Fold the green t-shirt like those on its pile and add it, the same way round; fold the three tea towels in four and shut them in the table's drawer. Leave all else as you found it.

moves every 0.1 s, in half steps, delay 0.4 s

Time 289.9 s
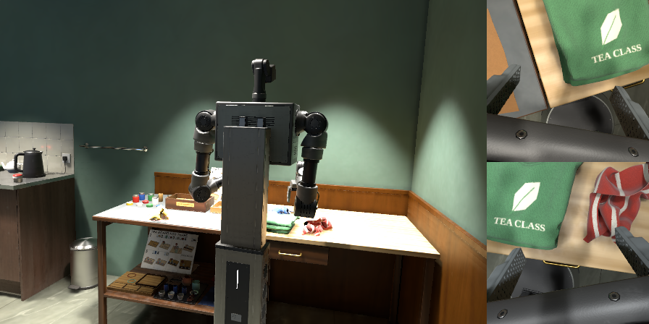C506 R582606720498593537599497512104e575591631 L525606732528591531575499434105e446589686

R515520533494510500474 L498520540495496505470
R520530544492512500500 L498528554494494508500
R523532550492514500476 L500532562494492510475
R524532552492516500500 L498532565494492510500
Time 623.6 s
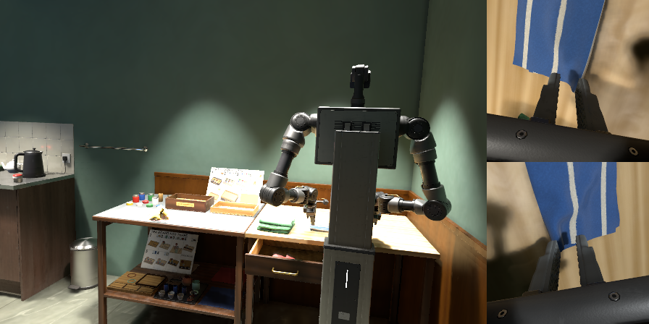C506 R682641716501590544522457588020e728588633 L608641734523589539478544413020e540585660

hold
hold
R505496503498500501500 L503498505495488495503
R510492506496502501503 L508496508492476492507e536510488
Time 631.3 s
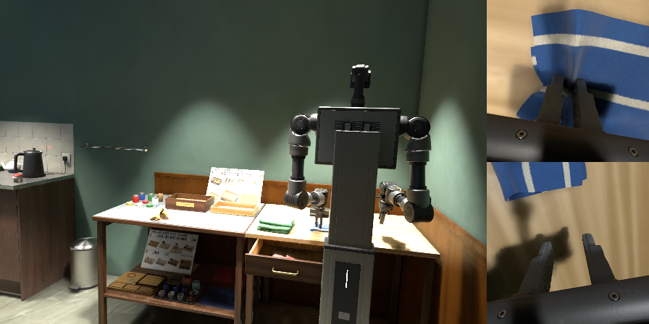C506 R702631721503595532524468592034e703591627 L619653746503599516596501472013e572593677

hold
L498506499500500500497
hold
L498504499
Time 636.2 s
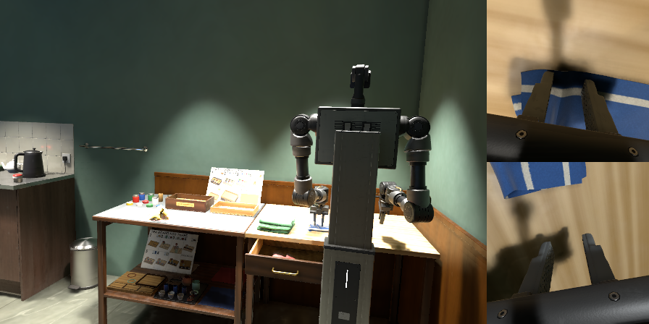C506 R702631721503595532524468592034e703591627 L622653760503599510596500472034e584591689

hold
hold
hold
hold
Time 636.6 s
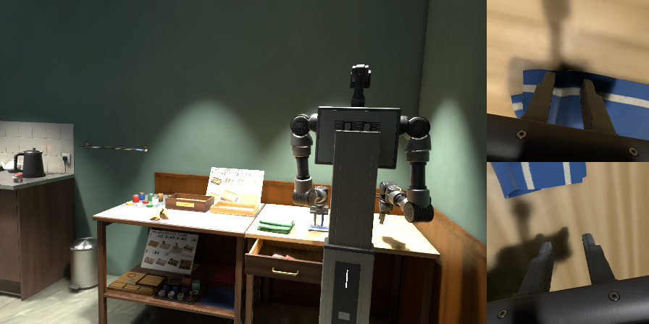C506 R702631721503595532524468592034e703591627 L622653760503599510596500472025e584591689

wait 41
L498506501
hold
L498504501
hold
L498504501500500500494
hold
hold
L498506499501502502497
hold
L498504499
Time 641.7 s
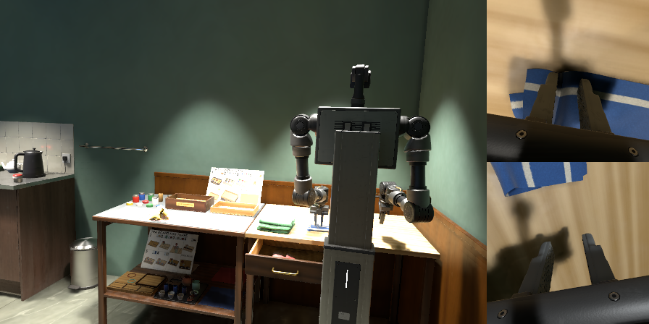C506 R702631721503595532524468592034e703591627 L622653760503599510596500472024e584591689

L498504499498500501496
hold
hold
L498506501
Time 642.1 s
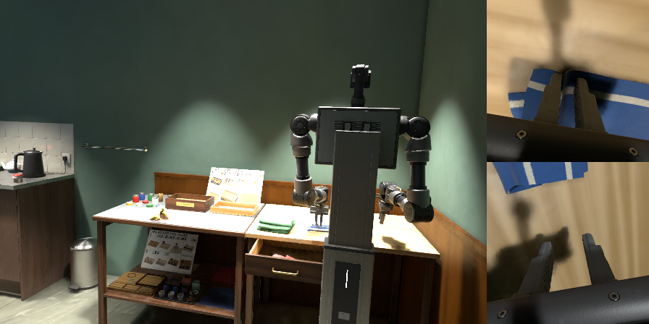C506 R702631721503595532524468592034e703591627 L622653760503599510596500472016e584591689

L498504501501500502496
hold
hold
hold
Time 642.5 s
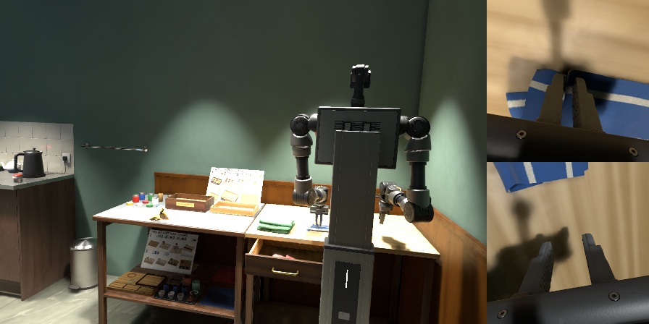C506 R702631721503595532524468592034e703591627 L622653760503599510596500472012e584591689

L498506499500500500497
hold
L499504498500500500497
hold
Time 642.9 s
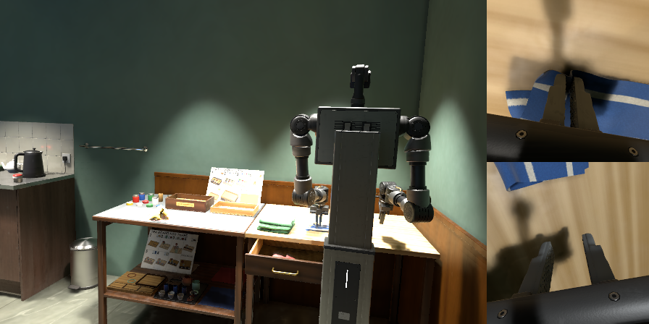C506 R702631721503595532524468592034e703591627 L622653760503599510596500472008e584591689

hold
L500504500500500500504
hold
hold
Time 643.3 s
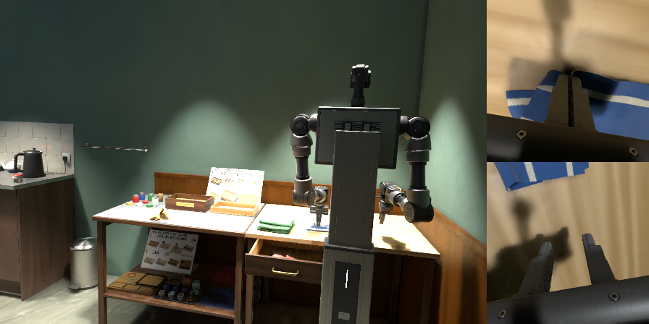C506 R702631721503595532524468592034e703591627 L622653760503599510596500472003e584591689

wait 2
L499502498
L499500496
L498498494498498501500
L498496494
L497496495500496500500
L496498491500496500500
L496500486500496500500
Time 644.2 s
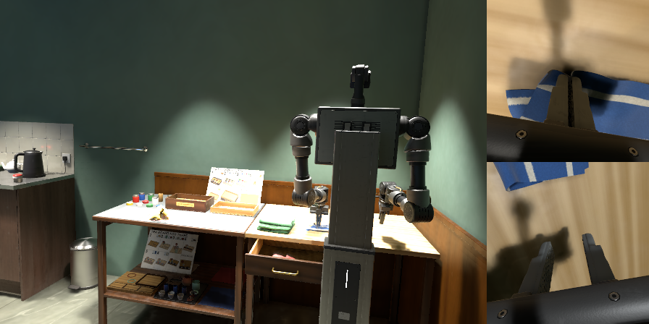C506 R702631722503595532524468592034e703591627 L622653760503599510596500472003e583591689

L496500486500496500500
L497500488500494500500
L495498489500494500500
L495500489500494500500
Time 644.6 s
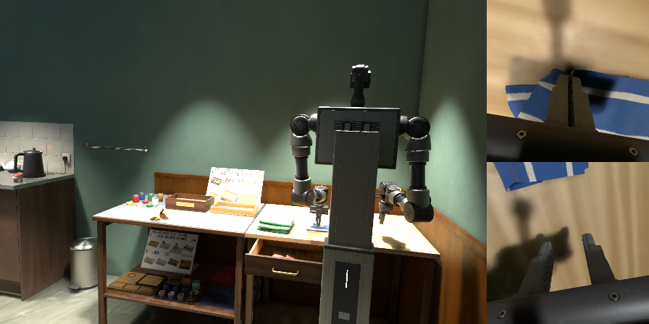C506 R702631722503595532524468592034e703591627 L621652758503600510597500475003e582592688

L495500487500496500500
L496500486500496500500
L495500489500496500500
hold
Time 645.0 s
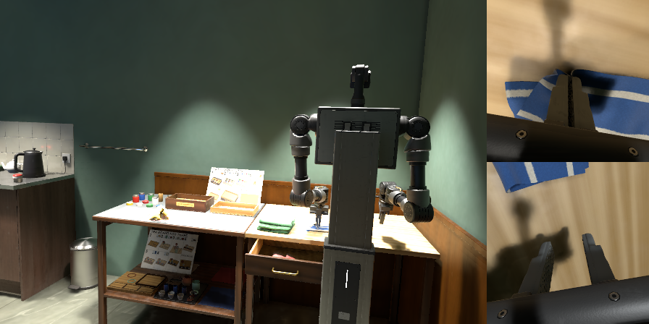C506 R702631722503595532524468592034e703591627 L621652756502599510598500478003e580592686

L499500498
hold
hold
hold
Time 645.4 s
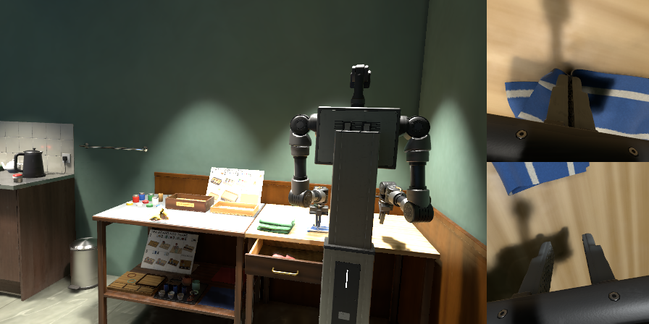C506 R702631722503595532524468592034e703591627 L620652753502599510598500481003e579592685

L498498501500498500510
L498496501499498498512
L496496501
L498496501500500500516
L498496501
L498494501502500499511
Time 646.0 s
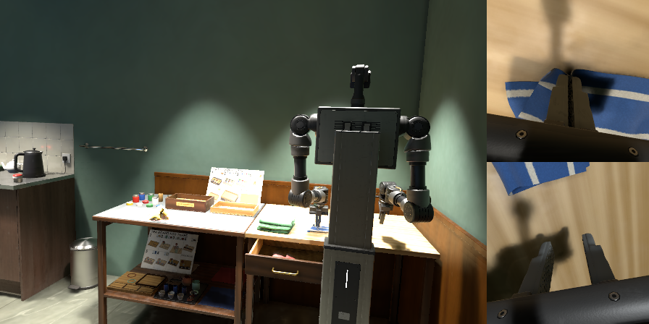C506 R702631722503595532524468592034e703591627 L619652753502599510598500482003e578592684

L498484499
L499470496503500497511
L501462498503500497500
L505466495503500497510
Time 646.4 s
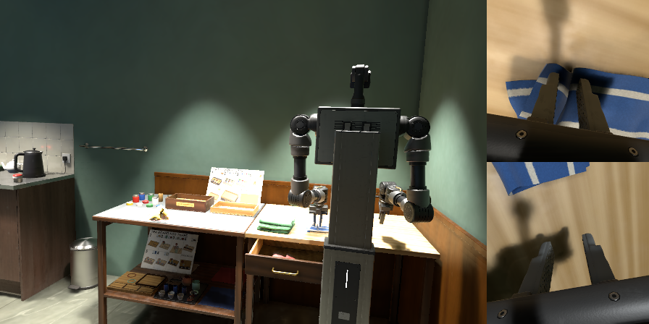C506 R702631722503595532524468592034e703591627 L619651753502599510598499482029e578592684

L522478488504500499500
L540490477502498499511
L551498472
L555498471502498499511
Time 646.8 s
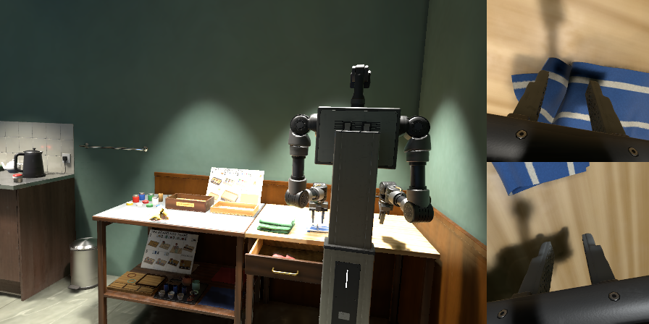C506 R702631722503595532524468592034e703591627 L619645753504599512598498482051e574592685

L555498471
L551498472
L540502479499500498500
L533504483
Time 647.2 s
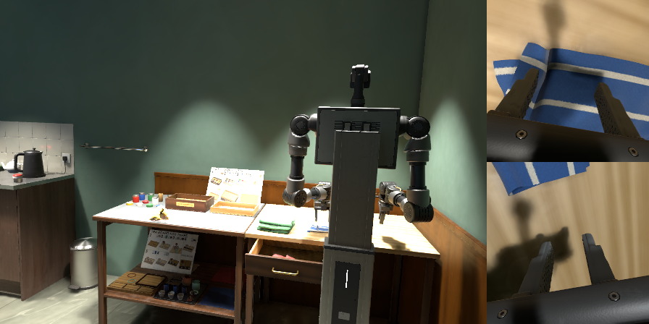C506 R702631722503595532524468592034e703591627 L627643748504599514599498483072e572592688

L528506487
L526506487500500500503
L526506487
L524506490
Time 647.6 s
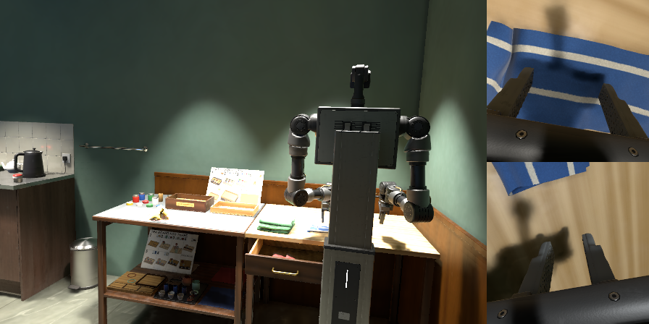C506 R702631722503595532524468592034e703591627 L636643744504599515599498483077e574592691

L515504494500500500500
L505502497
hold
hold
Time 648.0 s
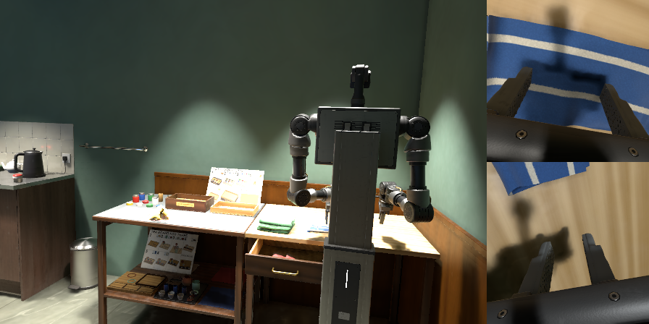C506 R702631722503595532524468592034e703591627 L642644741505599515599498484080e577591692

hold
hold
hold
L502512499499500502496
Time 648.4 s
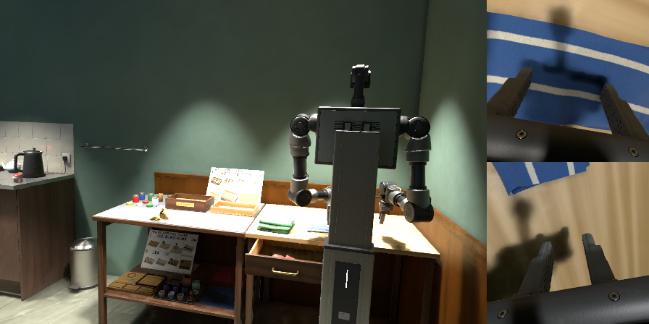C506 R702631722503595532524468592034e703591627 L643645740505599515599498484080e579591692

L502526499
L502532499499500502494
L502530499499500502497
L500518500
hold
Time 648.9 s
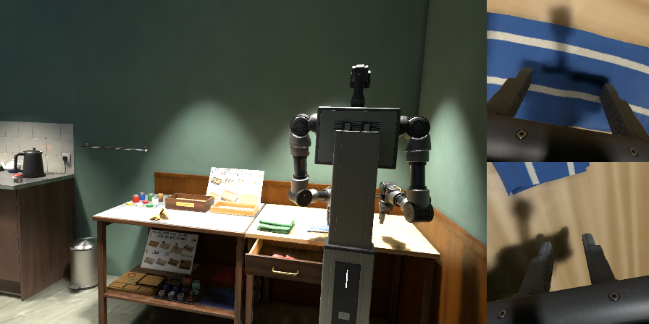C506 R702631722503595532524468592034e703591627 L643646740504599514599499484078e579591691

hold
L500500500
L501502502
L501506502
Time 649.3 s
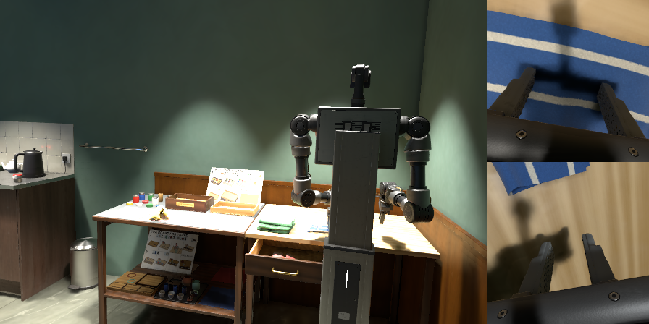C506 R702631722503595532524468592034e703591627 L644651740502599514599500484073e583591688

L500508500
L500508500
L501506502
L501506502
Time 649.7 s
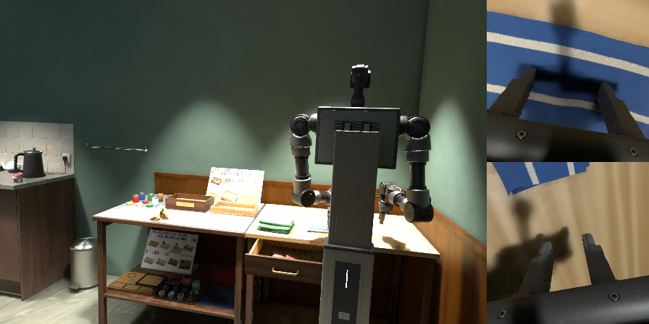C506 R702631722503595532524468592034e703591627 L644651740502599514599500484073e583591688

L500508500
L500508500500500500493
hold
L500506500
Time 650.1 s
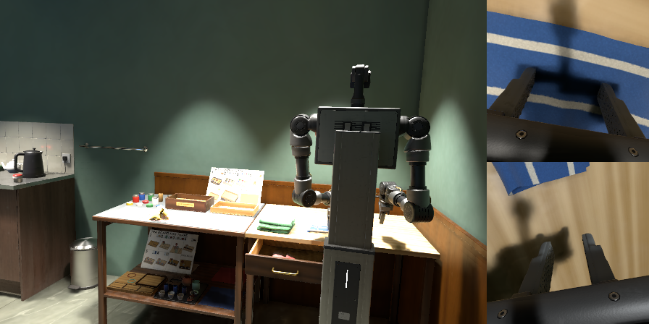C506 R702631721503595532524468592034e703591627 L644653740502599514599500484073e584591687

L498506501
L498506501500500500494
hold
L498506501500500500493
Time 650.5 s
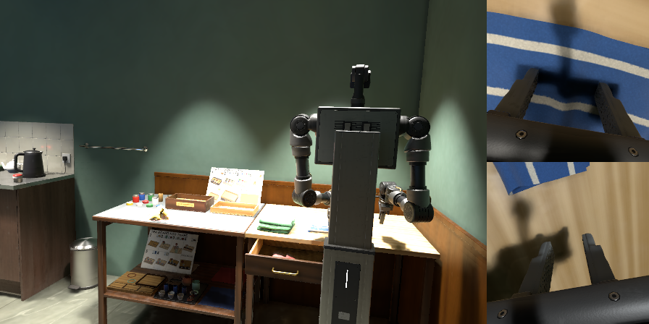C506 R702631721503595532524468592034e703591627 L644653740502599514599500484066e584591687

hold
hold
L500508500
L500508500500500500494
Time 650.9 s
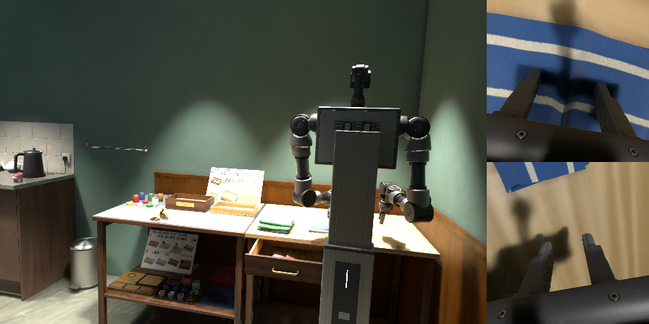C506 R702631721503595532524468592034e703591627 L644653741502599514599500484055e584591688

hold
L498506499500500500493
hold
hold
hold
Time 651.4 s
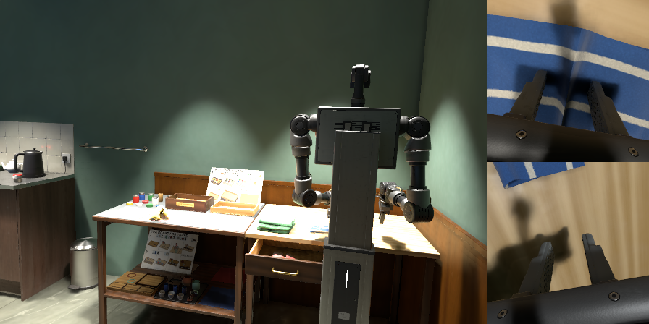C506 R702631721503595532524468592034e703591627 L644653741502599514599500484049e584591688

L498508501500500500494
hold
L498508499500500500493
hold
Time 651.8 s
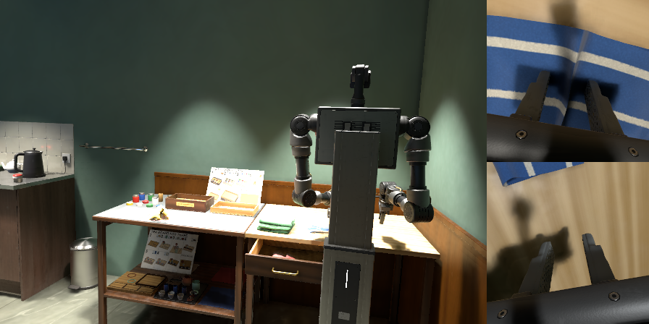C506 R702631721503595532524468592034e703591627 L644653741502599514599500484042e584591687

L499506498498500501494
hold
L500508500500500500493
hold
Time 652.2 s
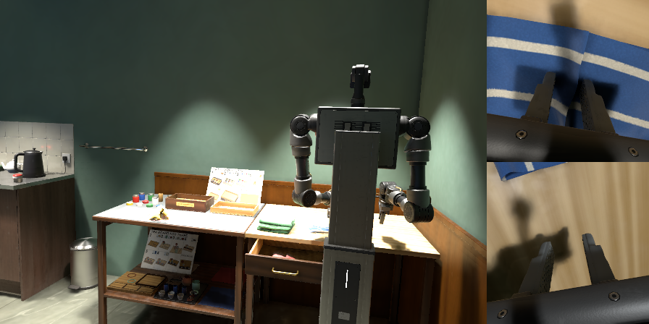C506 R702631721503595532524468592034e703591627 L644653741502599514599500484030e584591687

L498506499500500500493
hold
L498508499498500501495
hold
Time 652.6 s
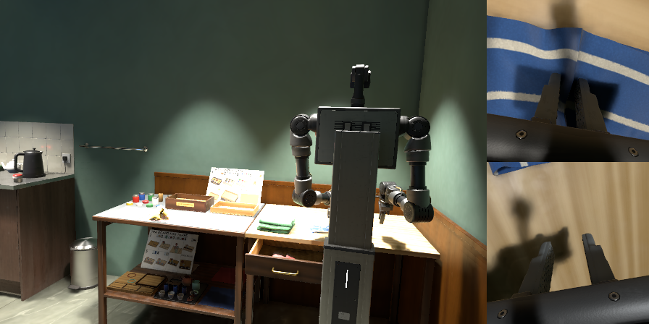C506 R702631721503595532524468592034e703591627 L644653741502599514599500484018e584591687

hold
hold
L498506499500500500496
hold
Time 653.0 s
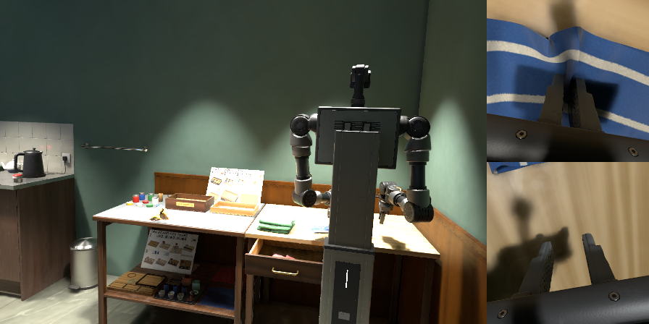C506 R702631721503595532524468592034e703591627 L644653741503599514599500484011e584591687

L496508499
hold
hold
hold
L498502499
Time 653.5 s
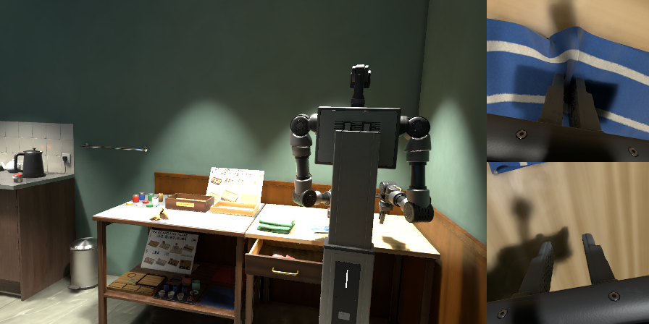C506 R702631721503595532524468592034e703591627 L644653741503599514599499484011e584591687

L498494499
L498484499499500502496
L498476501
L498472501500500500497
L498470501501502498500
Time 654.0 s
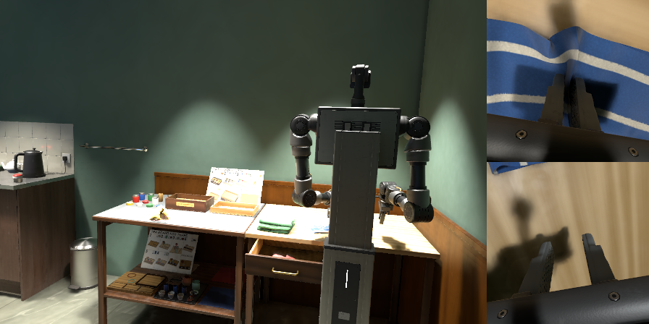C506 R702631721503595532524468592034e703591627 L644653741503599514599499484010e584591687

L498470499503502497500
L499470498503500497500
L500472500504500499500
L500472500504500499500
